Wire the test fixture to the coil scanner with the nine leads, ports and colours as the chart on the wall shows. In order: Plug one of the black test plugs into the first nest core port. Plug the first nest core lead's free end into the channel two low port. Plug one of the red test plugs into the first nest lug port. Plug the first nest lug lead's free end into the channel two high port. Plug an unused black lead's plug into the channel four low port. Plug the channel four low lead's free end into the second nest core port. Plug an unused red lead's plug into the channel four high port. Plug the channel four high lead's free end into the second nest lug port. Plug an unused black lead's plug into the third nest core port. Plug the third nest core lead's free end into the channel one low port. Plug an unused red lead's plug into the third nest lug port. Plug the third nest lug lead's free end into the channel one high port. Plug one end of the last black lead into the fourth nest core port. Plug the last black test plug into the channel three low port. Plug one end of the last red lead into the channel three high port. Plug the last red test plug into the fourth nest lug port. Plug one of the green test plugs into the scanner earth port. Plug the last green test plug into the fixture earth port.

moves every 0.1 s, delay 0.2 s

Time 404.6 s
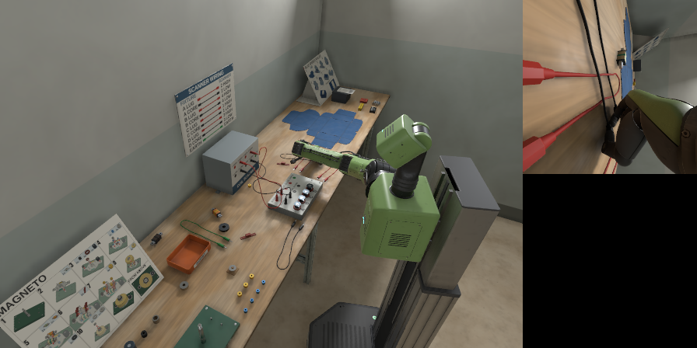C537 R581756626573568491512500599001t517534606i519557608m507544566r490541558e598712558

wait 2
R499487501503502500500m500501499r500501499
R498473502506504501500
R498473503509506503500t502515491i503485491m500501499r500501499
R498482502511506505500t501511494i502489494m500501499r500501499
R498489502511506505500t501509495i502491495m500500499
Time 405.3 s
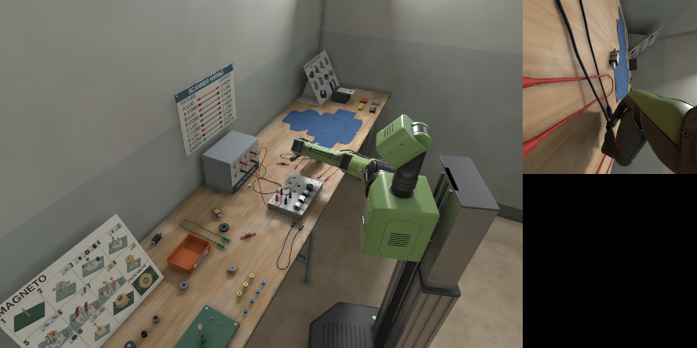C537 R580749627572569493516494599002t517534607i519556608m507545563r490542556e599709560

R498492502511505506500
R497493503511505506500
R498494502511505506500
R497494502511505507500
R497494502511505507500
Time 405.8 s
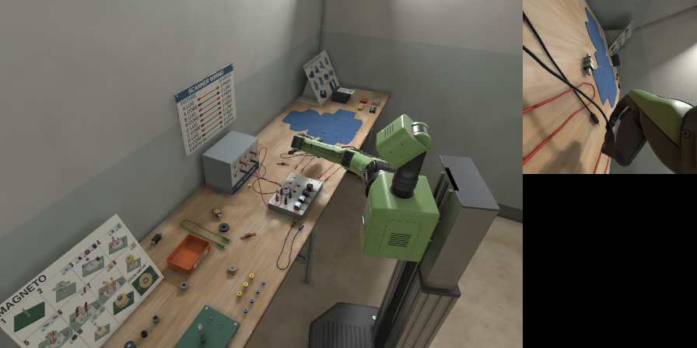C537 R579744628563578501528476593002t517534606i520556608m507545562r490543555e602707561

R497494502510505507500
R497494502510504507500
R497493502511504507500
R497493502511504507500
R497492503511503507500
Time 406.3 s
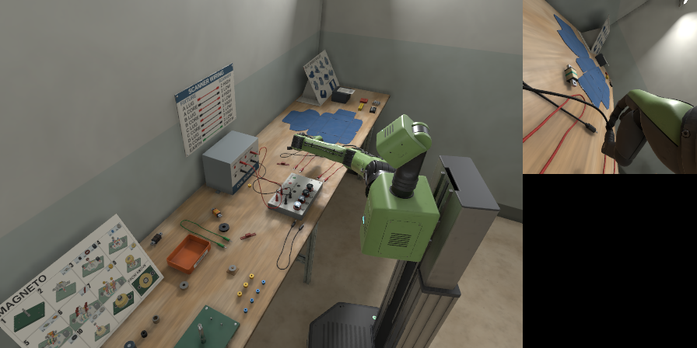C537 R576741630552584512540463584002t517534606i520556608m507545562r490543555e603706561

R496492503511503507500
R496491502511503507500
R496489502511503507500
R495488502511502507500
R494488501511501507500
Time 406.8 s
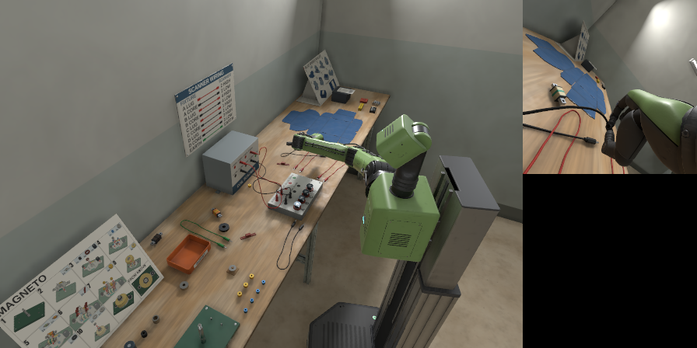C537 R574737632542587528551453572002t517534606i520556608m507545562r490543555e605704562

R494488501512501508500
R494487501512501508500
R494487501511501508500
R494486501511500508500
R493485500511500508500t502509496m500500501r500500501
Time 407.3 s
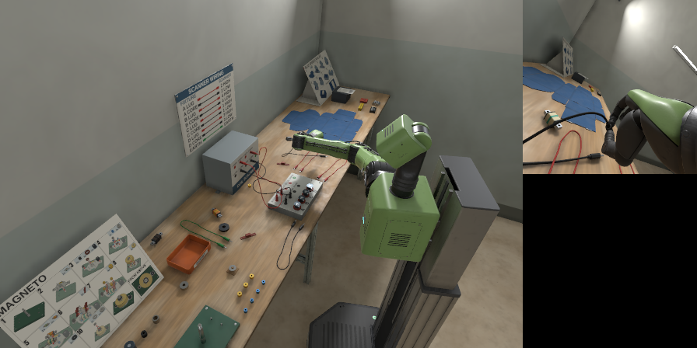C537 R570730634529584546560447560001t517534606i520556608m507545562r490543555e608701564

R493484499511499508500
R493483500511499507500
R492481500511498507500
R491480499511497507500
R490478498511496507500
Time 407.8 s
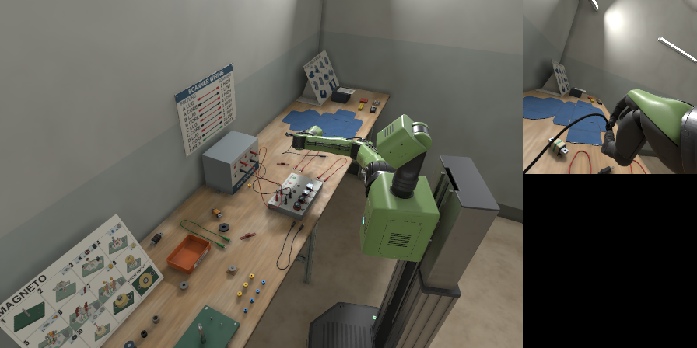C537 R566721634517576563567445549002t518534607i520556608m507545563r490543556e610696565

R487475499511495507500
R484470499511493508500
R478461501512490508500
R472453502512487508500
R468449504510485507500
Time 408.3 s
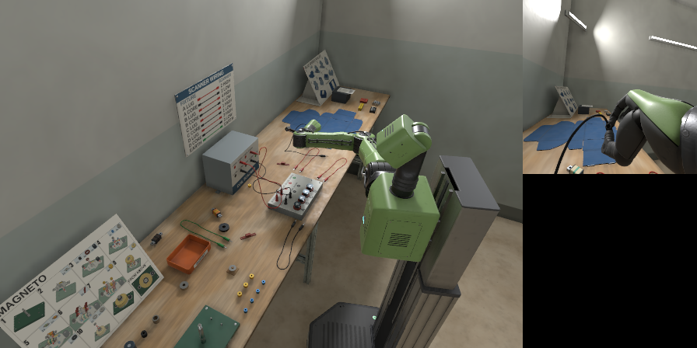C537 R558706635499562578570445545002t518534607i520556608m507545563r490543556e612686567

R466447507507484505500
R466446510504482503500i501490493
R467446513503480501500t503512494i501488492
R468448514504479500500t503514493i501487491
R470450514506478499500t503516492i501485490
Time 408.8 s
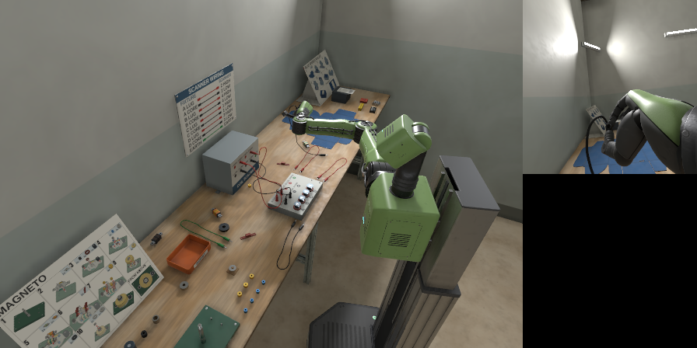C537 R539677638469550581561445557001t518534607i521556608m507545563r490543556e610676569

R473452514508478500500t503517490i502484489
R476456513510479501500t503520488i503483487
R480459511512480502500i504483488
R485461509513481504500
R492461508514482504500
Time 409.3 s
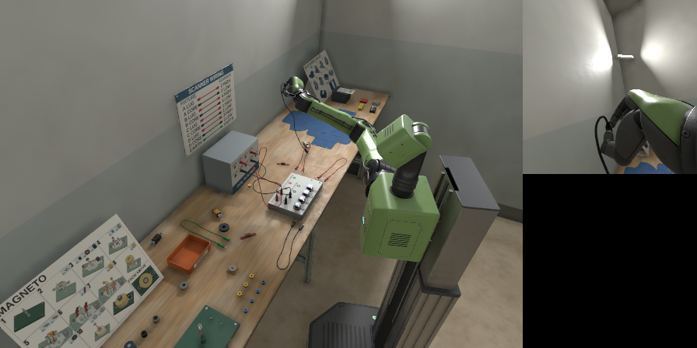C537 R523651645439540568535436569002t519534607i519556608m507545563r490543556e606678569

R498460506516483504500
R505459505516484504500
R510462503516484505500
R514465500516485504500
R519468497515485504500t502518489i504484489
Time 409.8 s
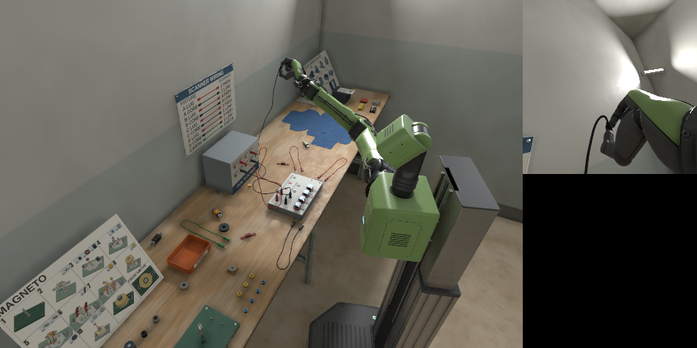C537 R521629648417518553519420558002t519534607i519556608m507545563r490543556e608674569

R525470495514485504500t502517490i503485490
R530473492514485503500t501513493i502489493m500500499r500500499
R536475490513486502500t501510495i502491495
R541477489512487501500t501512494i500489493
R548479488511487500500t502513493i498487491
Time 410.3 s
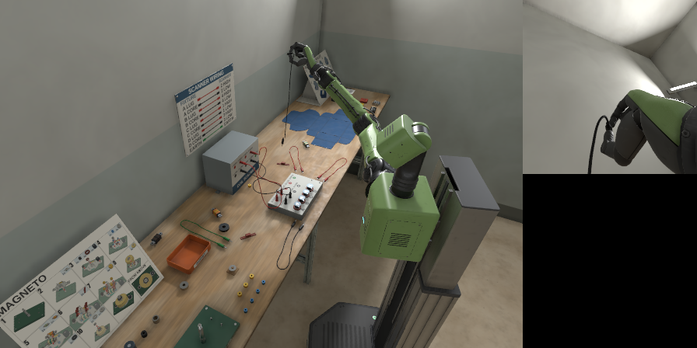C537 R533612645405501530511408538001t518535607i523556608m507545562r490543556e613666568

R554481487510488499500t503515492i500485490m500500501
R552484487508490498500t503517490i500484488r500500501
R546488488505492497500t503519488i502482487
R534492490503495498500
R523494493502497498500
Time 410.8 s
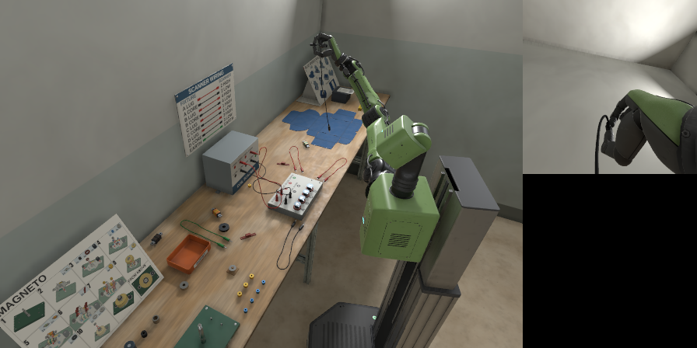C537 R560602638401498510504403523001t518534607i519556608m507545563r490543555e621656566

R511497496501498499500t503517489i503484489
R503499498t502513492i502488492m500500499r500500499
Rt501509495i501491495
Rt501509495i502492495
hold
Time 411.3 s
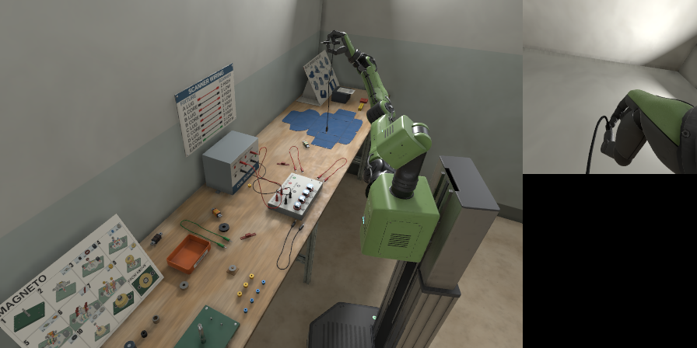C537 R569600636400500506501402521002t519534607i519556608m507545562r490543556e622653565

hold
hold
hold
hold
hold
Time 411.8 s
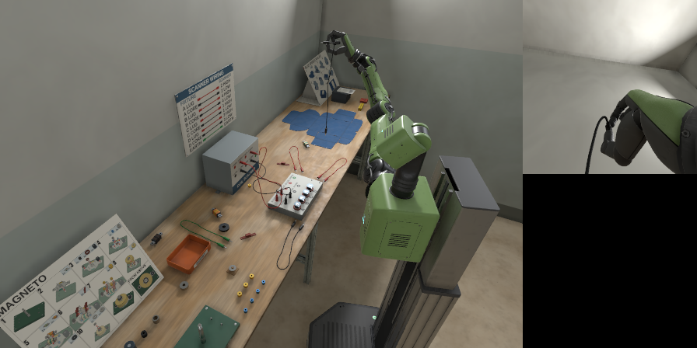C537 R569600636400500506501402521002t519534607i519556608m507545562r490543555e622653565

hold
hold
hold
hold
hold
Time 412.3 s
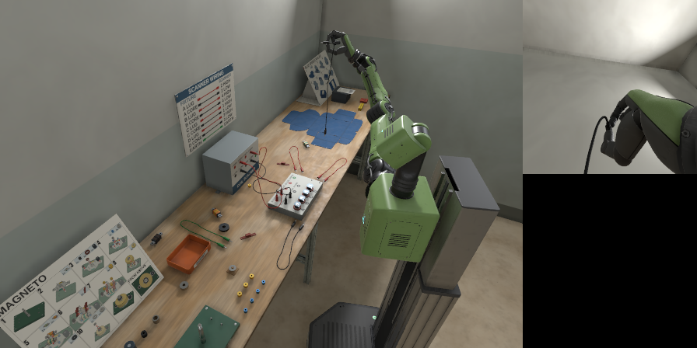C537 R569600636400500506501402521002t519534607i519556608m507545562r490543555e622653565

hold
hold
R500501500
R500508500e500507500
R500516499e500516500
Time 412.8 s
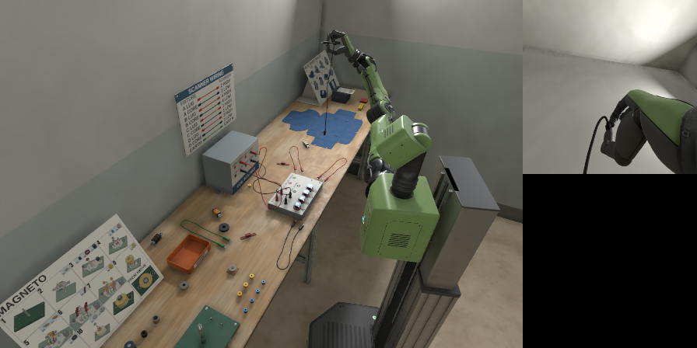C537 R569600636400500506501402521002t519534607i519556608m507545562r490543555e622653565

R500522499e500522500
R500523499e500523500
R500520499e500521500
R500513499e500514500
hold
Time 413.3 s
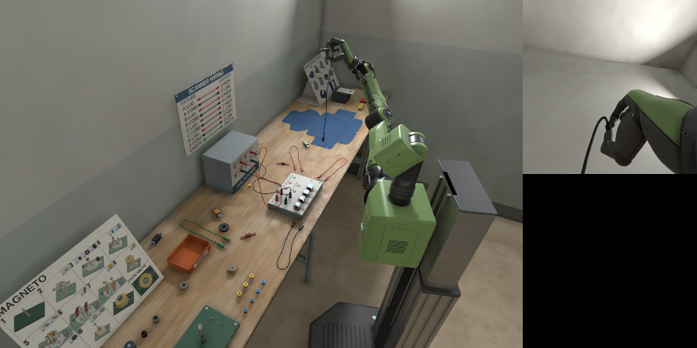C537 R569611636400500506501402521002t519534607i519556608m507545562r490543555e622664565

hold
hold
hold
hold
hold
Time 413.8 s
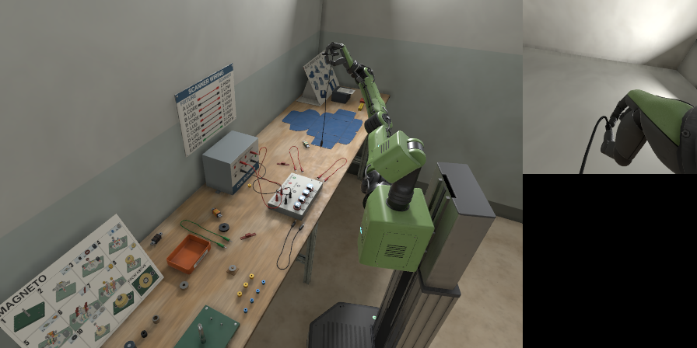C537 R569613636400500506501402521002t519534607i519556608m507545562r490543555e622665565

hold
hold
hold
hold
hold
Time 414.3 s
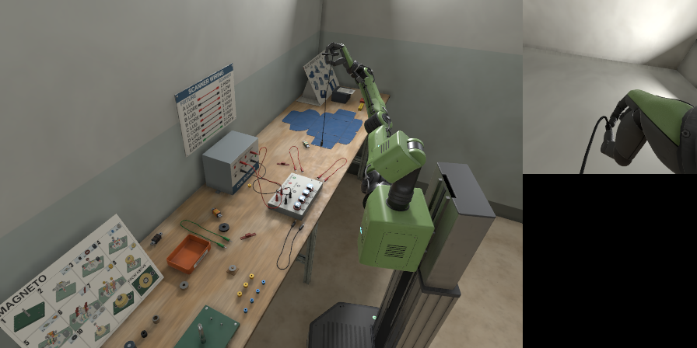C537 R569613636400500506501402521002t519534607i519556608m507545562r490543555e622665565

hold
hold
hold
hold
hold
hold
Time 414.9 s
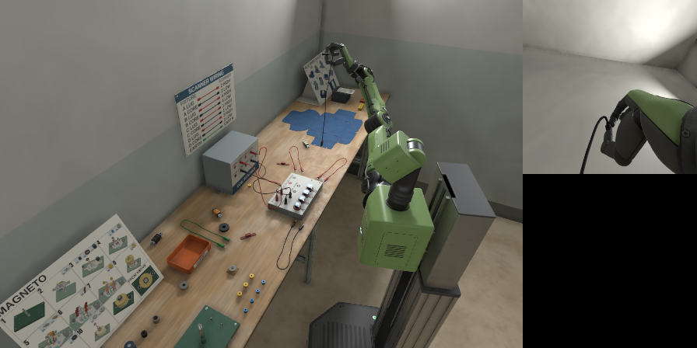C537 R569613636400500506501402521002t519534607i519556608m507545562r490543555e622665565

R505513501504500500500
R510526503508500500500
R508534502509499500500t501510495i501491495m500500501r500500501
R503536499509499499500t501512493i501489493
R499530497508498499500t502514492i502487492e493511503
R497522495507498499500t501513493i501488492
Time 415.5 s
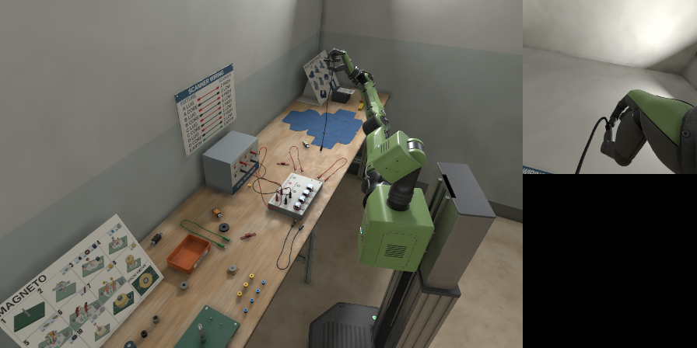C537 R572624637400499505501400510002t518534607i519556608m507545562r490543555e619671567

R497516494505498499500t502513493i500487492
R496514494504497498500i502488492
R495512495503497498500t501509495i502492495m500500499r500500499
R495511495503498499500
R495511494504497499500
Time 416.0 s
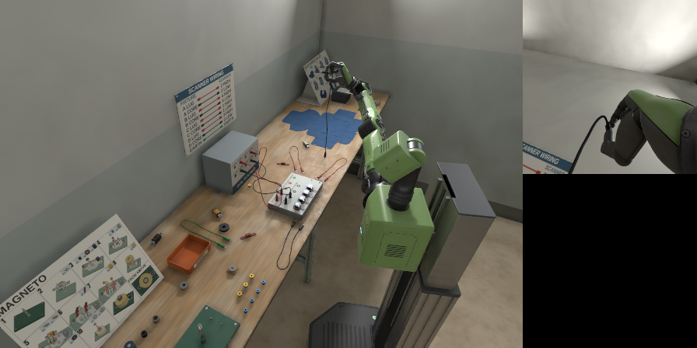C537 R571635634400501501499400499002t519534607i519556608m507545563r490543556e616674568

R495512492505496498500
R493515489506495498500e496505501
R490519485507494498500t501510495i501491494m500500501r500500501e496512501
R488522480509491497500t501509495i501492495
R488522476512489497500
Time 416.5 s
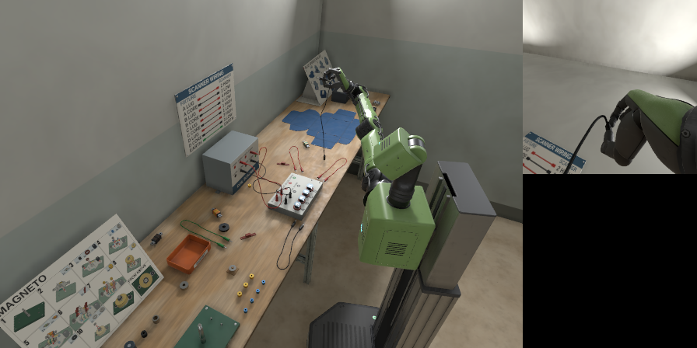C537 R567643630400503495497401490002t518534607i520556608m507545562r490543555e614677568

R489524473513488497500t501510495i501491495
R490525472513487496500t501512494i501489493
R489525471512486494500t501514492i502487492
R488523471511485493500t502516491i503486491
R486519472509485491500t502517490i500484489
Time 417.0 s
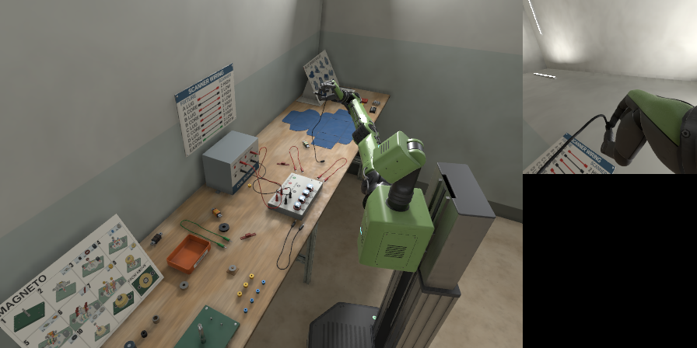C537 R562656616404513476496406467001t518534607i521556608m507545563r490543556e611681569

R484516472508486489500t503519488i503482487
R483513472507486488500
R484510473507487488500
R484509473507488487500i504483488
R485510474506489486500
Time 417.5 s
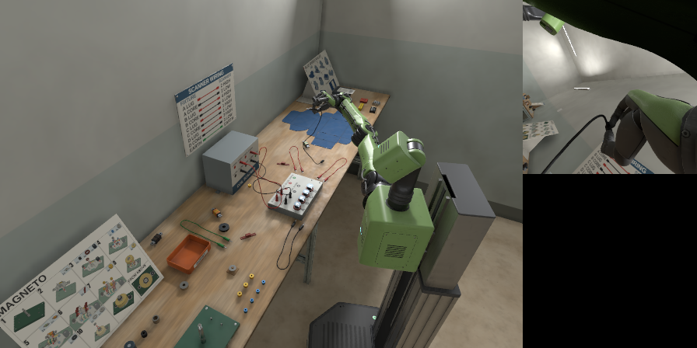C537 R554667600418535455490413451001t518534607i519556608m507545563r490543556e612681569

R487511475506489485500
R488511475506489485500
R489512476506490485500
R490513477506490485500
R491514478505491485500
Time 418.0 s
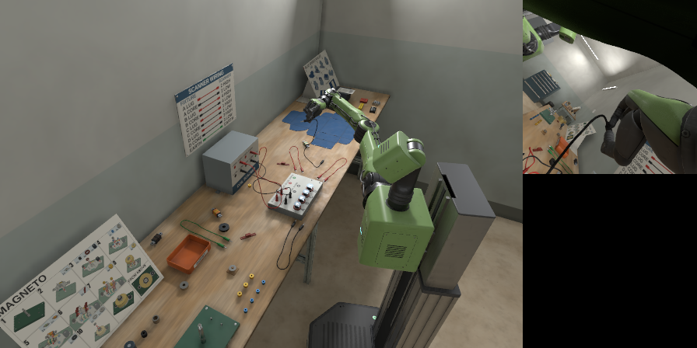C537 R547674585441560446480424438001t518534607i519556608m507545563r490543556e612674568

R491514480505492484500
R492514481505492484500
R492513481506492484500
R492513482506492484500
R492513482506493483500t502518489i504484489
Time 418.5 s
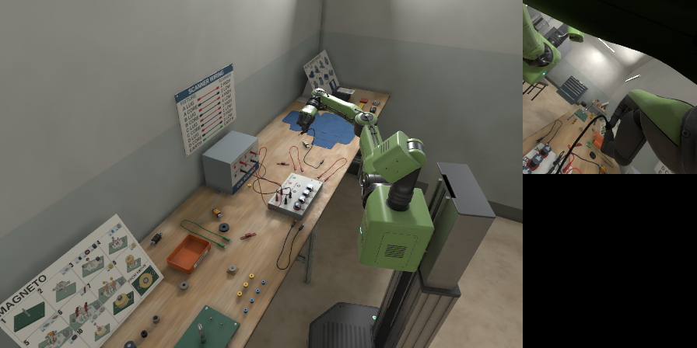C537 R544683574471579446471439427001t518534607i519556608m507545563r490543556e607663566

R492513483505493483500t501513492i503488492m500500499r500500499
R491513484506493484500t501514492i503487492
R491513484506493484500t501513492i503488492
R491513484506493483500t500510494i502491494
R491513484506494483500t501512493i503489493
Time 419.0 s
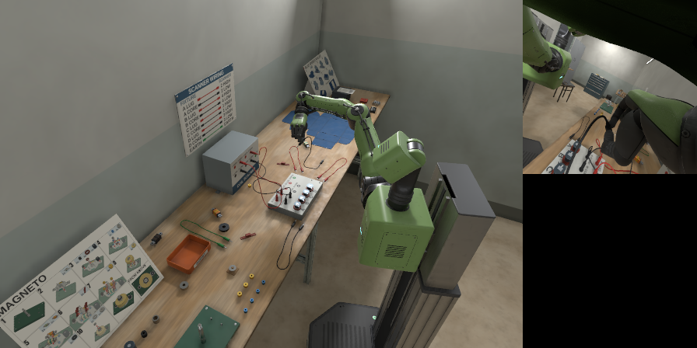C537 R541691565505589454466458416001t518534607i518556608m507545562r490543555e596653562

R491513485505495483500t501509495i502492495
R492514486505495483500
R492518486505495483500m500500501
R492526488505498483500t500509495
R493533491505502483500r500500501
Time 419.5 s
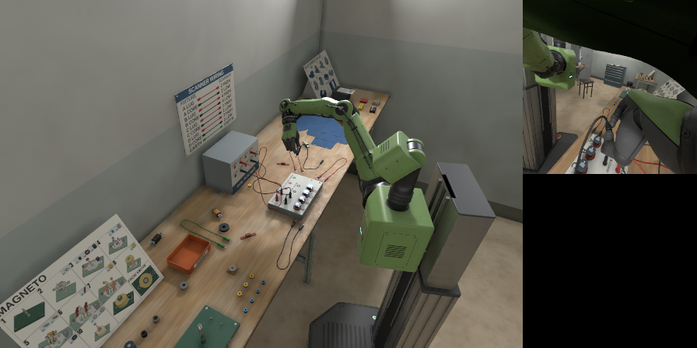C537 R538698557539585466465479409002t518534607i519556608m507545562r490543555e579648556

R497536496504508488500
R500535500503514493500t501511494i501490493
R501530501502518496500t502513493i502488492
R500526501501519499500t502515492i503486491
R499524500501517500500t502516490i504485489
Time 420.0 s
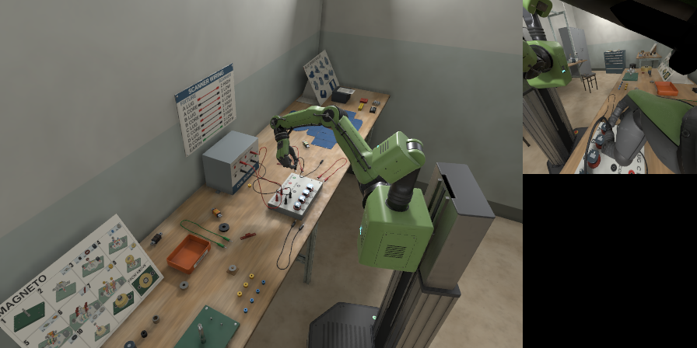C537 R537716554554576465450495414002t518534607i518556608m507545563r490543556e576654558

R498523500500514500500t502518489i504483488
R499519500500511500500t501514492i503487491m500500499r500500499
R499514500500509500500t501510495i502491494
R499507500t501509496i502491495
hold
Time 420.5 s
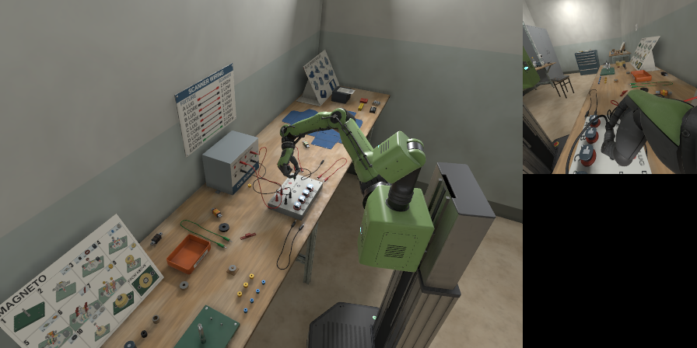C537 R536728553543576451429496430002t518534607i519556608m507545562r490543556e584660563

R499500500
Rt500509495m500500501
R500500500
hold
hold
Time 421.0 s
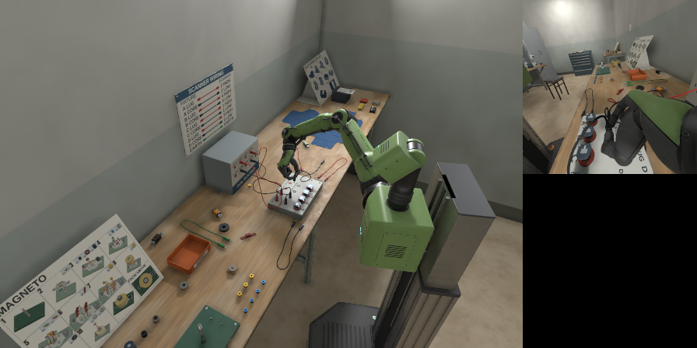C537 R536729553542576451427496432002t518534607i519556608m507545562r490543555e584661563

hold
hold
R501505499499504499500
R502510499498507497500
R503513499498509497500
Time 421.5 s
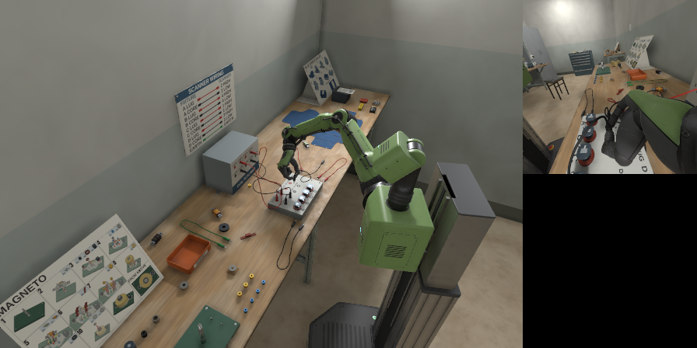C537 R536730553542576450426496432001t517534607i519556608m507545563r490543555e585661563

R502515499499509498500
R501514500499507499500
R501511500500506500500
R500506500
hold
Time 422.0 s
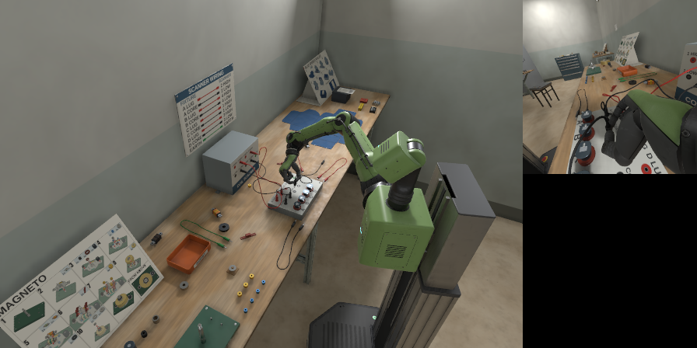C537 R537737553537573442417497444001t517534607i519556608m507545563r490543555e590666565

hold
R500500499
hold
hold
hold
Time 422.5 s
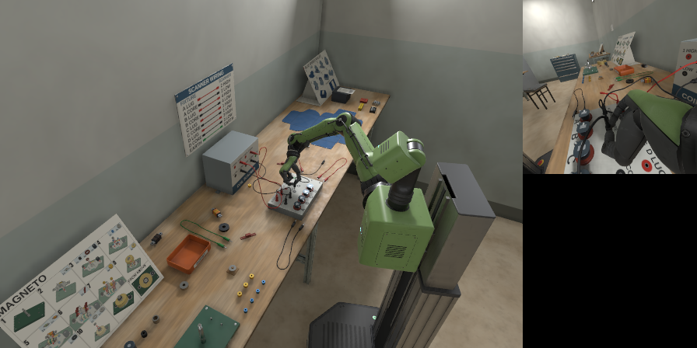C537 R537738553535573442416497446001t517534607i519556608m507545563r490543555e590666565

hold
hold
hold
Rt502508496i501491494r500500501
R500501500499503499500
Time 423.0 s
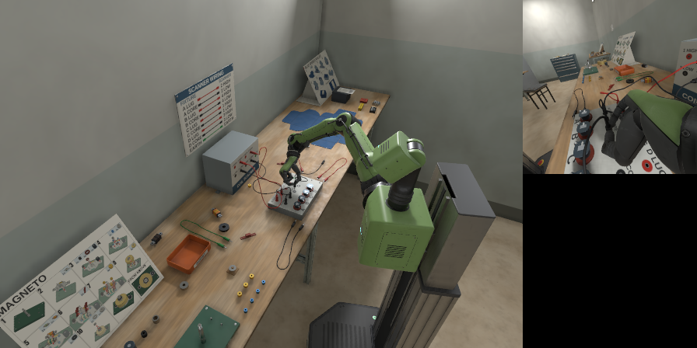C537 R537738553535573442416497446001t517534607i519556608m507545563r490543555e590666565

R501504500498506499500
R501506500498507499500
R500505500499505499500
R500503500499503499500
R500502500
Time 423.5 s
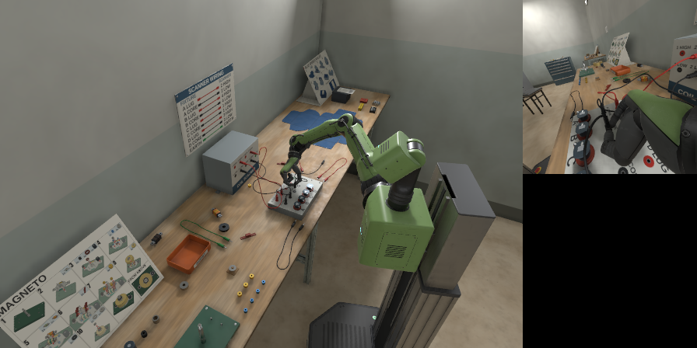C537 R537740553532571437412498453002t518534607i519556608m507545563r490543556e593668566

R500503500501501500500
R500503500
R500502499
R500502499
R500502500
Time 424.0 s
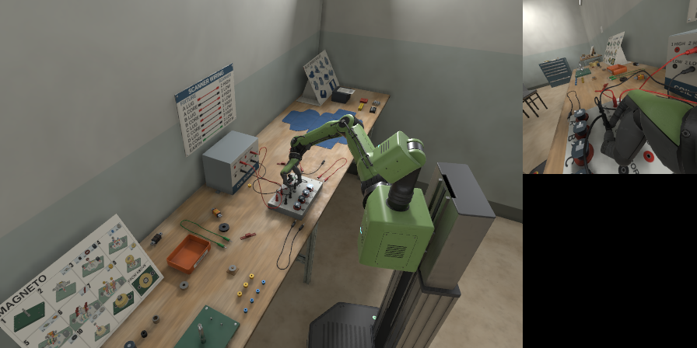C537 R537741553531571436411498455002t518534607i519556608m507545563r490543556e593669567

R500502500500501500500t500510495
Rt500512494i502489493
Rt501514493i503487492
Rt501516491i502486490
Rt501514492i499487491
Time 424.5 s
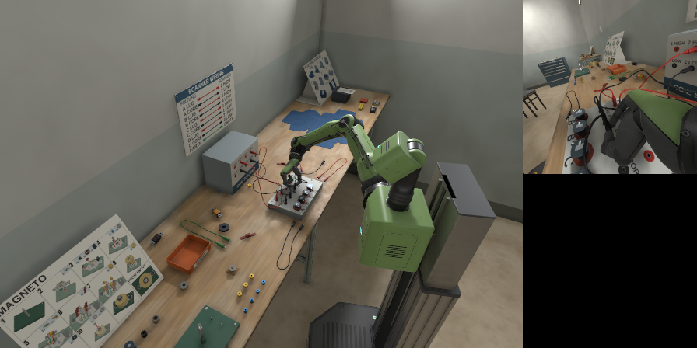C537 R537742553530571436411498455001t518534606i522556608m507545563r490543556e594669567

Rt502512494i502489493m500500499r500500499
Rt502509495i502492495
Ri502492495
R500500500
R500501500t501509495m500500501
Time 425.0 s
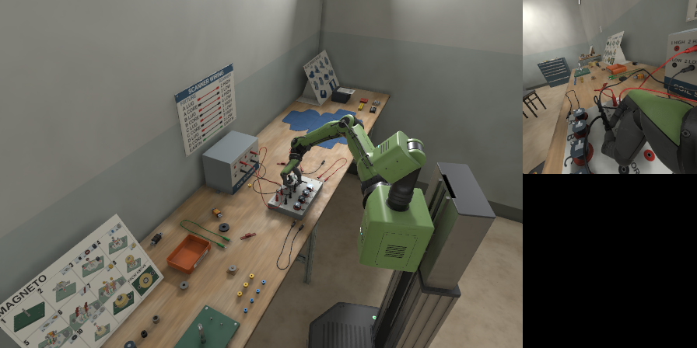C537 R537742552530571436411498455002t518534607i519556608m507545562r490543555e594669567

hold
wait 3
R500501500
R500502500501500500500
hold
Rt501510495i501491495r500500501
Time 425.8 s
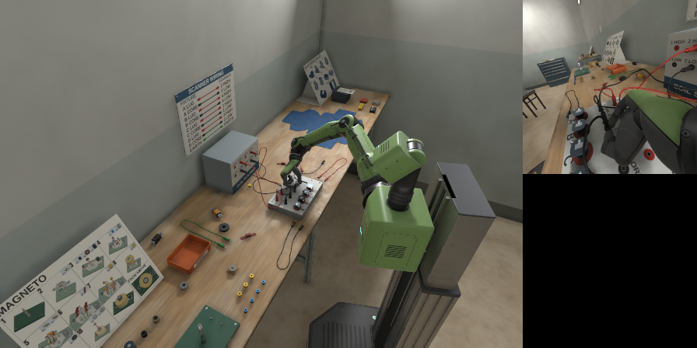C537 R537743553530571437411498455002t518534607i520556608m507545563r490543555e593670567

Rt501512494i501489494
Rt502514492i502488492
Rt501514492i501488492
R500502499500501499500t501511494i499490493
R500503499t502513493i502489493
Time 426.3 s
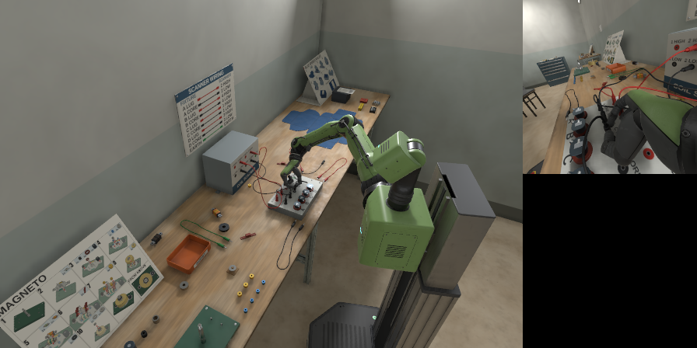C537 R537743553530571437411498455001t518534607i520555608m507545563r490543556e593669567

R500504500501501500500t502515492i502487492
R500505500t502517490i503486491
R501504500501501500500t502519488i504484489
R501504500t502520488
R501505500500501499500
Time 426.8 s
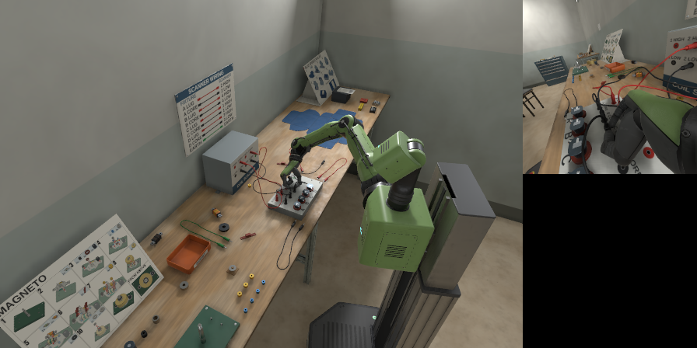C537 R537744553530572437410499457002t519534607i519555607m507545563r490543556e593669567

R502505500
R502506499
R501506497
hold
R500506498500500500500
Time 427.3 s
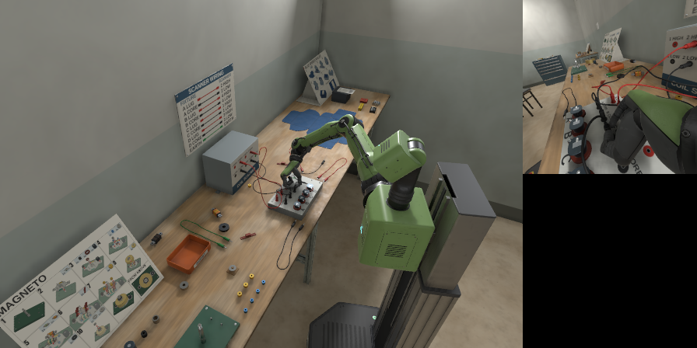C537 R537744553529572437409500458002t519534607i519556607m507545563r490543556e593669567

R499507499
R500507499500501500500
R501506500
R502505500500501500500
R502505499
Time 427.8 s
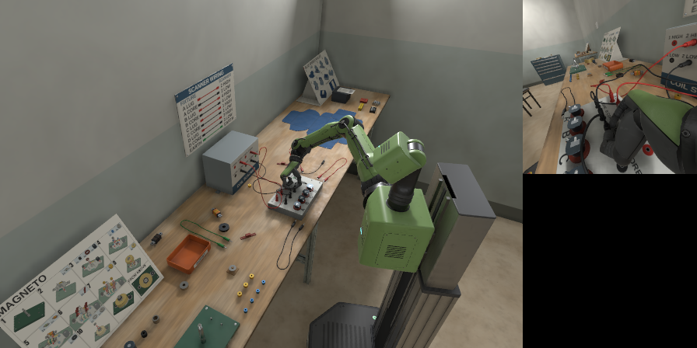C537 R536746553529573438409500458002t519534607i519555607m507545563r490543556e593670567

hold
R502505498
R501505498
hold
Rt500520488i503484491
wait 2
R501502499499500501500t499511495i501491496
R501499499t499500500i500499500
